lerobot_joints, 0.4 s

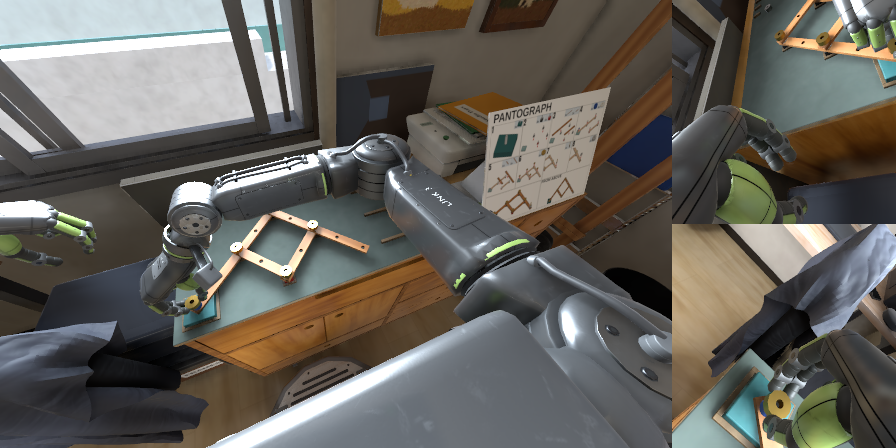R joints 85 2 -92 92 93 -52 -14, 345 183 59, 1 0 -100, -19 98 -1, 19, tips 15 28 124, 24 61 126, 7 63 125, -10 40 59, -21 40 53. L joints 98 69 -95 81 125 -74 -62, 486 363 134, 0 0 -100, -34 94 0, 33, tips 15 -23 124, 23 -71 126, 6 -70 125, -10 -40 66, -21 -39 59. Torso joints 358. Base. Head -21 51. Camera 93 -25 501, 58 -23 -78, -36 -93 0
{"right_j1.pos": 84.9, "right_j2.pos": 2.0, "right_j3.pos": -91.9, "right_j4.pos": 91.9, "right_j5.pos": 92.5, "right_j6.pos": -52.0, "right_j7.pos": -13.9, "right_grip.pos": 20, "right_thumb_x.pos": 14.5, "right_thumb_y.pos": 28.3, "right_thumb_z.pos": 124.5, "right_index_x.pos": 24.3, "right_index_y.pos": 61.3, "right_index_z.pos": 125.6, "right_middle_x.pos": 6.8, "right_middle_y.pos": 62.8, "right_middle_z.pos": 125.3, "right_ring_x.pos": -9.8, "right_ring_y.pos": 40.5, "right_ring_z.pos": 58.9, "right_little_x.pos": -21.3, "right_little_y.pos": 39.8, "right_little_z.pos": 53.5, "left_j1.pos": 98.3, "left_j2.pos": 68.8, "left_j3.pos": -95.0, "left_j4.pos": 81.3, "left_j5.pos": 124.5, "left_j6.pos": -73.7, "left_j7.pos": -61.5, "left_grip.pos": 34, "left_thumb_x.pos": 14.7, "left_thumb_y.pos": -23.0, "left_thumb_z.pos": 124.4, "left_index_x.pos": 23.5, "left_index_y.pos": -70.8, "left_index_z.pos": 125.6, "left_middle_x.pos": 5.9, "left_middle_y.pos": -70.4, "left_middle_z.pos": 125.1, "left_ring_x.pos": -9.6, "left_ring_y.pos": -40.0, "left_ring_z.pos": 65.7, "left_little_x.pos": -21.3, "left_little_y.pos": -39.0, "left_little_z.pos": 59.4, "t1.pos": 358.1, "forward.pos": 0.0, "left.pos": 0.0, "turn_left.pos": 0.0, "pan.pos": -21.3, "tilt.pos": 51.0}

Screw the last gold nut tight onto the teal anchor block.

{"right_j1.pos": 89.0, "right_j2.pos": 2.1, "right_j3.pos": -96.6, "right_j4.pos": 102.5, "right_j5.pos": 65.7, "right_j6.pos": -52.9, "right_j7.pos": 37.9, "right_grip.pos": 4, "right_thumb_x.pos": 16.0, "right_thumb_y.pos": 43.4, "right_thumb_z.pos": 120.6, "right_index_x.pos": 22.3, "right_index_y.pos": 54.2, "right_index_z.pos": 123.2, "right_middle_x.pos": 6.1, "right_middle_y.pos": 54.5, "right_middle_z.pos": 121.8, "right_ring_x.pos": -9.8, "right_ring_y.pos": 42.0, "right_ring_z.pos": 56.1, "right_little_x.pos": -21.5, "right_little_y.pos": 41.3, "right_little_z.pos": 50.8, "left_j1.pos": 98.3, "left_j2.pos": 68.8, "left_j3.pos": -95.0, "left_j4.pos": 81.2, "left_j5.pos": 124.5, "left_j6.pos": -73.7, "left_j7.pos": -61.5, "left_grip.pos": 34, "left_thumb_x.pos": 14.6, "left_thumb_y.pos": -23.1, "left_thumb_z.pos": 124.4, "left_index_x.pos": 23.4, "left_index_y.pos": -70.6, "left_index_z.pos": 125.5, "left_middle_x.pos": 5.8, "left_middle_y.pos": -71.0, "left_middle_z.pos": 125.1, "left_ring_x.pos": -9.6, "left_ring_y.pos": -39.9, "left_ring_z.pos": 65.7, "left_little_x.pos": -20.8, "left_little_y.pos": -39.3, "left_little_z.pos": 58.8, "t1.pos": 358.0, "forward.pos": 0.1, "left.pos": 0.0, "turn_left.pos": 0.0, "pan.pos": -21.2, "tilt.pos": 51.0}
